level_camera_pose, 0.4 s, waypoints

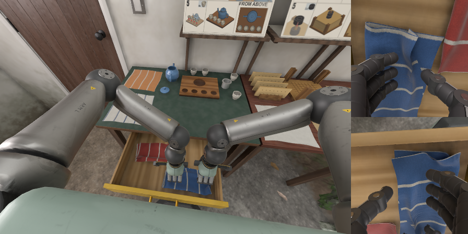R 136 658 177, 0 100 0, -11 0 -99, 48, tips 0 -34 145, 23 32 146, 0 32 147, -23 32 147. L 0 675 185, 0 100 0, 9 0 100, 33, tips 0 26 144, 23 -25 146, 0 -25 146, -23 -24 147. Base. Camera 1375, 0 78 62, 100 0 0
R534665294500600500489500401048t500500500i500500500m500500500r500500500 L500669296500600500509500600033t500500500i500500500m500500500r500500500 B500500500

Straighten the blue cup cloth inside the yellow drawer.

R536663294500600500488500401048t500499500 L501674296500600500509500600031t500499501m500500501
